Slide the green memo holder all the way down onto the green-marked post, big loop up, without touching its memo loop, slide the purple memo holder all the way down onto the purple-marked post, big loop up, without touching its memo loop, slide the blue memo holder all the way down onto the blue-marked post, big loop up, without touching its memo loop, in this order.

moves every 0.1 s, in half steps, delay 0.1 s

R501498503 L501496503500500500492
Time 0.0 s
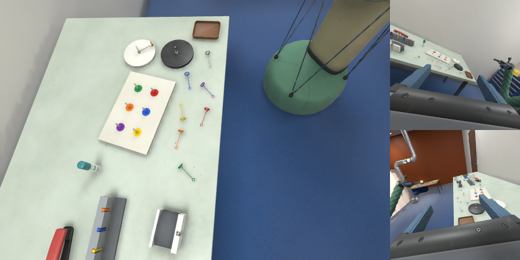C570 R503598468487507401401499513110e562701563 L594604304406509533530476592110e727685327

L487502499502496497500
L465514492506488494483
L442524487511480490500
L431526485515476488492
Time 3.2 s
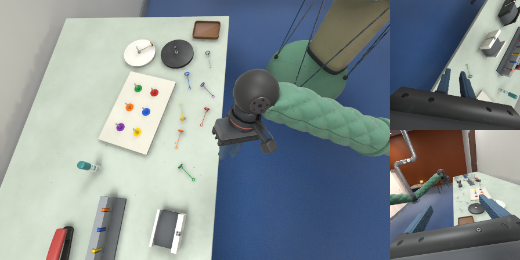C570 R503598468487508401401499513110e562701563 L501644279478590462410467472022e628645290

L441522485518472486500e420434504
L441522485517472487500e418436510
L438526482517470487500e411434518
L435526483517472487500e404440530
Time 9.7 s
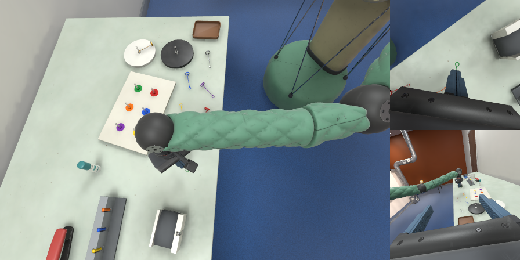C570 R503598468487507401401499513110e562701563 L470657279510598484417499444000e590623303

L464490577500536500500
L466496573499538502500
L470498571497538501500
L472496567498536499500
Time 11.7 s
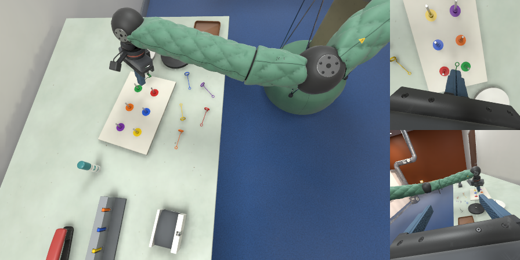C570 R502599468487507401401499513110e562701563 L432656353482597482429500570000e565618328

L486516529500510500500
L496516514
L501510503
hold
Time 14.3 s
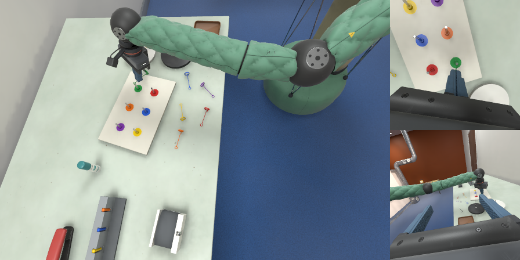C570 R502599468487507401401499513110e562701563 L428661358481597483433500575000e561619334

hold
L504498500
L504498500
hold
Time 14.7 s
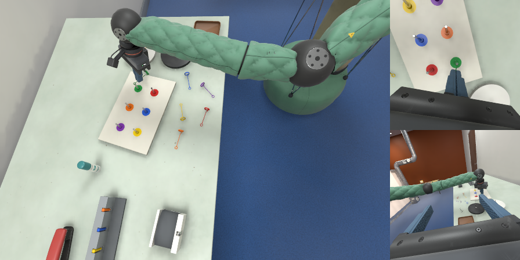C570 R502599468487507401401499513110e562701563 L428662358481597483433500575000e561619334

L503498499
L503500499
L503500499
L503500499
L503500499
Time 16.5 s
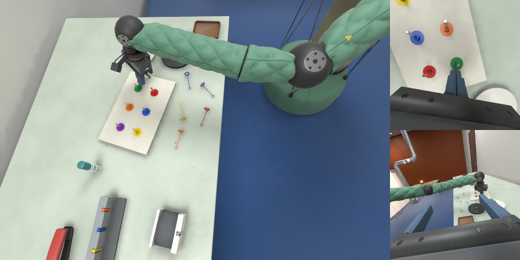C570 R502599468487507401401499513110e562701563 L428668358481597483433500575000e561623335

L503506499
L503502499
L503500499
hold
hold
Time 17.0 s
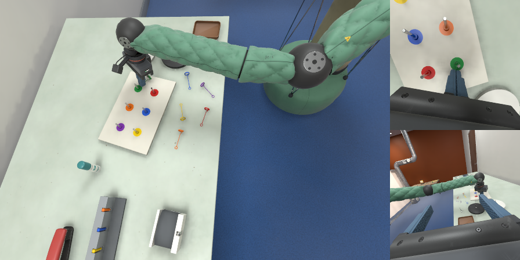C570 R503599468487507401401499513110e562701563 L428669358481597483433500575000e561624335

L504498500500500500513
hold
hold
L503498499
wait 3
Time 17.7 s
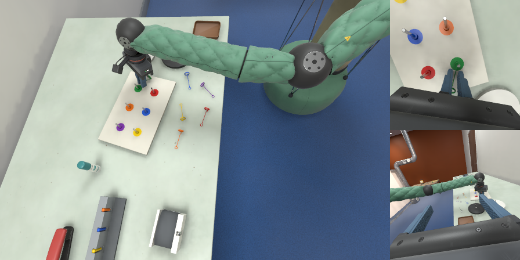C570 R502599468487507401401499513110e562701563 L428670358481597483433500575013e561624335

hold
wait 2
L503470499
L504442500500498500500
L515422498500490500500
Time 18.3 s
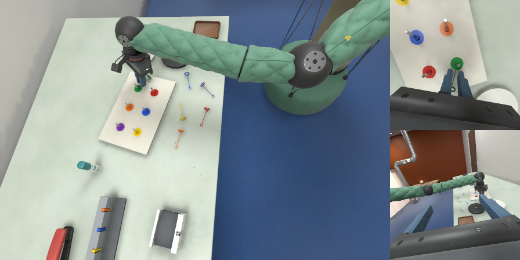C570 R502599468487508401401499513110e562701563 L428666358481597483433500574013e561623335

L531424496500480500500
L547450492500470500500
L560478490500466500503
L564496488502464501500
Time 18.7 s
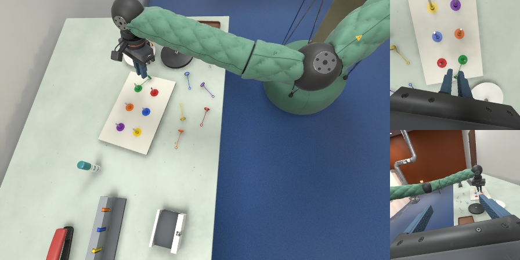C570 R503599468487507401401499513110e562701563 L437653357484597479420500560017e565619328

L562500487503462499500
L559502492501464498500
L558502494501464498500
L555500492501464498500e516514486
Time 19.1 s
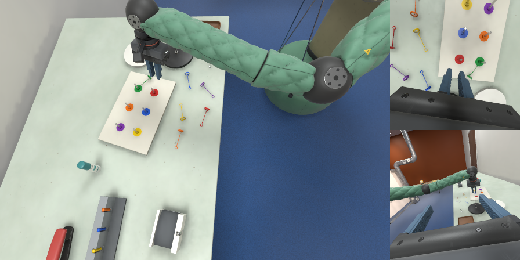C570 R502599468487508401401499513110e562701563 L448654355489597477408499539016e570623323

L556500490501462498503e515496479
L555500492501462498500e518488476
L553500491500464500504e516482475
L553500491500464500500e517480473
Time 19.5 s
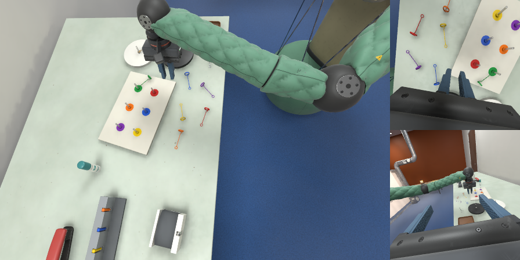C570 R502599468487507401401499513110e562701563 L460654353496597475401499512020e575623317

L553498491503464499500e517476473
L555500492503462499500e519478474
L555498492501464498500e518478476
L556498490501464498500e521478473
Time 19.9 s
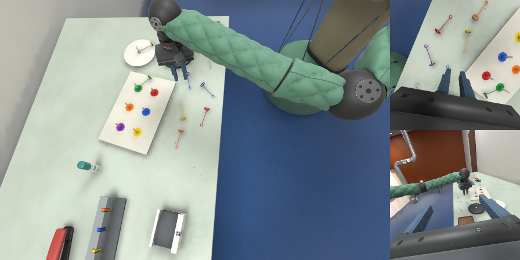C570 R502599468487507401401499513110e562701563 L471655352503597476401499484020e580618309

L557500491503464499500e525478471
L561500489503464499500e527466468
L563500490500464500500e527460468
L557510491500466500500e527468472
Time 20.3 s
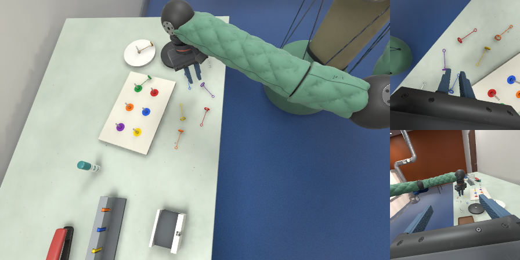C570 R503598468487507401401499513110e562701563 L484655349510597478410499456020e589609299

L551524490503470499500e524496480
L534534491503476499500e518518490
L520542494501482498500
L510536495501490498500
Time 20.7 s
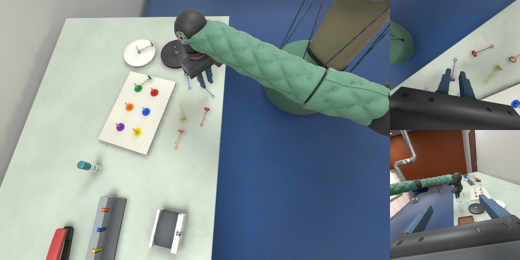C570 R503599468487508401401499513110e562701563 L492663348514597481420500439020e594610296

L507526497
L504510498
L503502499
hold
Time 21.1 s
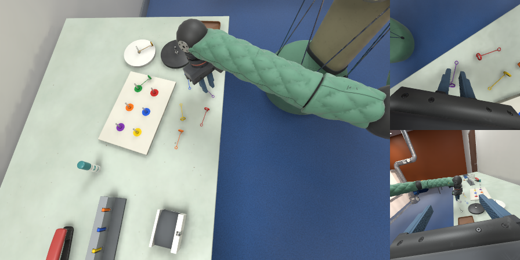C570 R502599468487507401401499513110e562701563 L492667347515597482421500438020e595612296

L503498499
L503498499500500500492
L503502499
L503506499
L503508499
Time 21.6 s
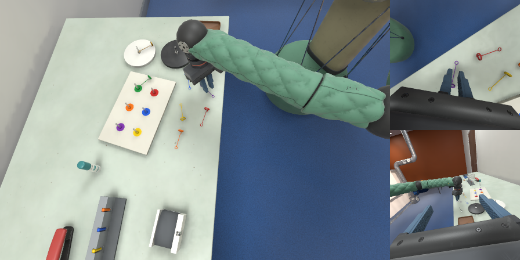C570 R502599468487507401401499513110e562701563 L493667347515597482421500438012e595612296

L503508499
L503508499
L503506499
L503506499
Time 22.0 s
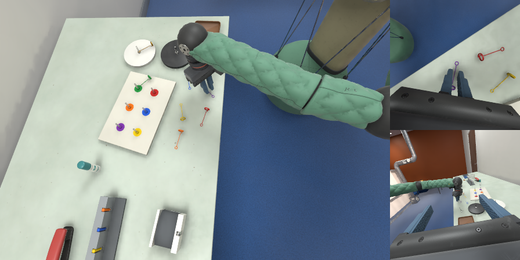C570 R502599468487507401401499513110e562701563 L493670347515597482421500438012e595614296

L503508499
L503508499
L503506499
L503504499
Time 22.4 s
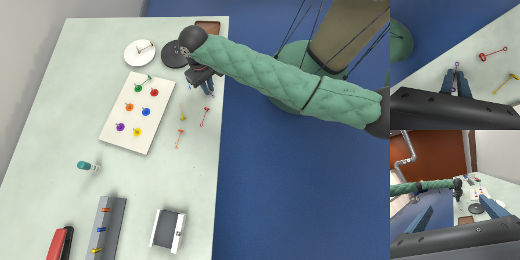C570 R502599468487507401401499513110e562701563 L493672347515597482421500438012e595615296

L503502499
L503500499
L502500501
L503498499
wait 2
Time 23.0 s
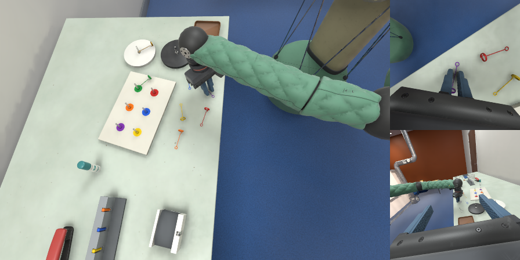C570 R502599468487507401401499513110e562701563 L493673347515597482421500438012e595615296

hold
hold
hold
L503498499500500500488
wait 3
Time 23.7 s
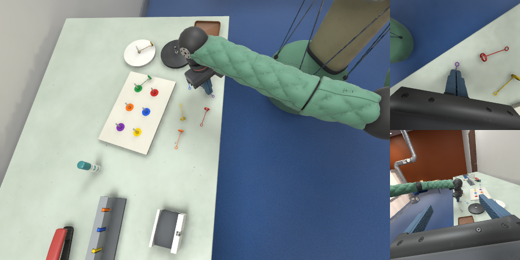C570 R502599468487507401401499513110e562701563 L493673347515597482421500438001e595615296

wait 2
L500470500499504502500
L498442499499510502500
L488426497499522502500
L475430494500532500500
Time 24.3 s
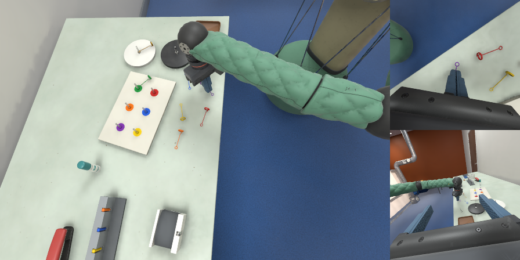C570 R502599468487508401401499513110e562701563 L492667347514597480419499441001e595612296

L461444487500536500500
L453466485497538501500
L450482483497538501500
L450492483499538502500
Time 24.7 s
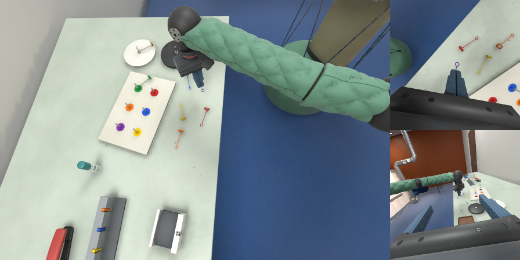C570 R502599468487507401401499513110e562701563 L484656345508597477407499464001e591604297

L452496482499536502500
L452496482499538502500
L454496483496538502500
L457498482496536502500
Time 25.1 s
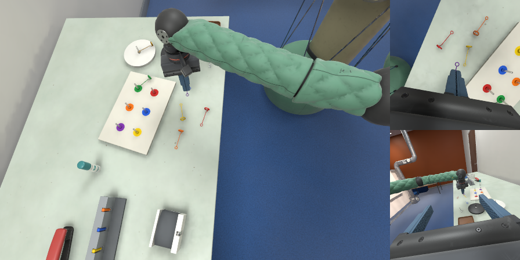C570 R502599468487508401401499513110e562701563 L473655341501597475400499492001e586601300

L457498482499536502500
L458498481499538502500
L459496479499538502500
L459496479499538502500
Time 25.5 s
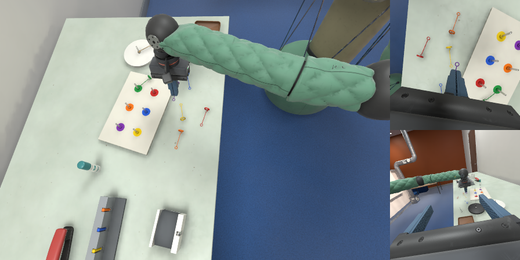C570 R502599468487508401401499513110e562701563 L461656337492596474403499524001e583599303

L458496481499538502500
L458496481498538503500
L456496480498538503500
L454498479499536502500
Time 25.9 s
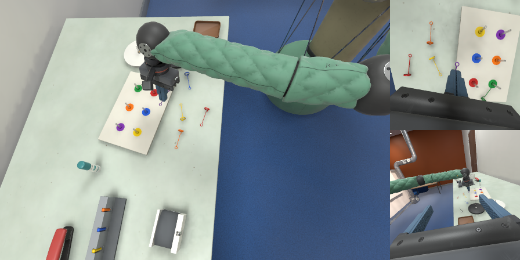C570 R502599468487508401401499513110e562701563 L453655333486596476412498547001e581599305

L454498479499536502500
L453496478497538501500
L451496477496538502500
L448496474498538503500
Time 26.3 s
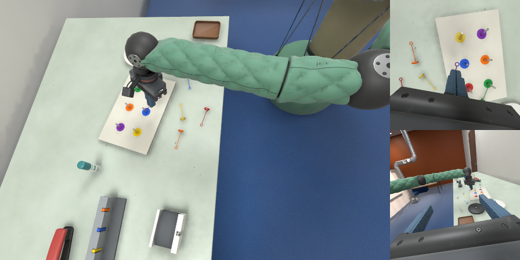C570 R502599468487508401401499513110e562701563 L442656328479596480428499570001e577598308

L444498472499536502500
L441498473499536502500
L443500474499534502500
L446500473499530502500
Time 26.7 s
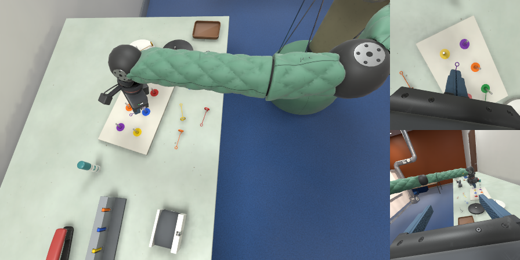C570 R502599468487508401401499513110e562701563 L429656323474595486450499587001e570598316

L450504478499526502500
L459510482498518503500
L476516490499510502500
L492516495
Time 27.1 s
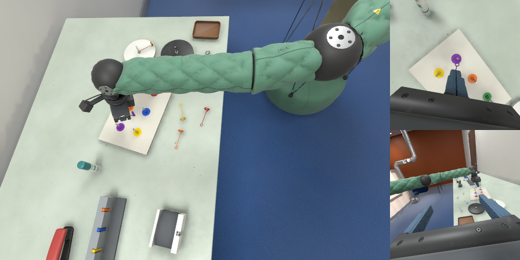C570 R502599468487508401401499513110e562701563 L418657318471595491468499595001e561599328

hold
L503500499
hold
L504496500499500502500
